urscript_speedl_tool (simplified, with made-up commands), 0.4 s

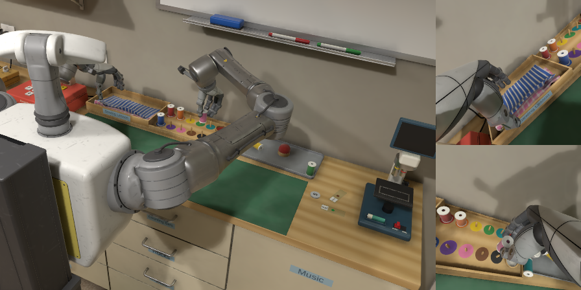R -1 740 1300, -21 98 1, 61 12 79, 21, tips 16 33 134, 25 70 136, 7 70 135, -11 65 131. L -365 732 1403, 8 99 11, -60 14 -79, 77, tips 11 -4 134, 25 -97 135, 6 -98 135, -12 -98 131. Base. Camera 851, 4 56 83, 100 -7 0

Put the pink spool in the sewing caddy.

right: speedl(in_tool([0.133, -0.063, 0.062, 0.07, -0.05, -0.33]), a=5)
right: rq_move(241)
right: set_thumb([0.000, -0.001, 0.002])
right: set_index([0.000, 0.000, 0.000])
right: set_middle([0.000, 0.000, 0.000])
right: set_ring([0.000, 0.000, 0.000])
left: speedl(in_tool([0.000, 0.000, 0.000, 0.00, 0.00, 0.00]), a=5)
left: rq_move(66)
left: set_thumb([0.000, 0.000, 0.000])
left: set_index([0.000, 0.000, 0.000])
left: set_middle([0.000, 0.000, 0.000])
left: set_ring([0.000, 0.000, 0.000])
set_base([0.000, 0.000, 0.000])
